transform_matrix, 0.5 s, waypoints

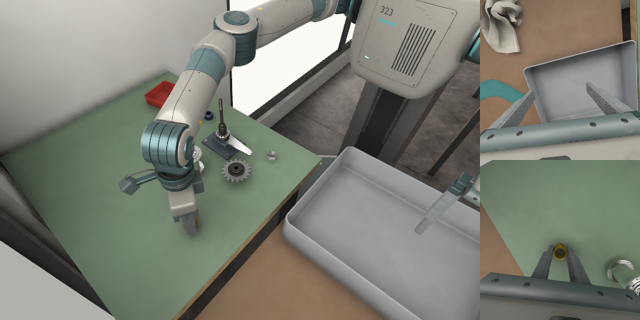R 801 -64 872, 0 0 -100, -42 -91 0, 33. L 542 365 1022, 0 0 -100, 0 -100 0, 128. Base. Camera 927 256 1459, -44 -49 -75, -74 67 -1
right matrix: 0.905 -0.425 0.004 0.801 -0.425 -0.905 -0.003 -0.064 0.005 0.001 -1.000 0.872; gripper: 0.033
left matrix: 1.000 0.000 -0.002 0.542 0.000 -1.000 -0.002 0.365 -0.002 0.002 -1.000 1.022; gripper: 0.128
base: 0.000 0.000 0.000

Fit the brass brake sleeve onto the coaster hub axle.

right matrix: 0.905 -0.425 0.004 0.799 -0.425 -0.905 -0.003 -0.066 0.005 0.001 -1.000 0.905; gripper: 0.000
left matrix: 1.000 0.000 -0.001 0.542 0.000 -1.000 -0.001 0.365 -0.001 0.001 -1.000 1.022
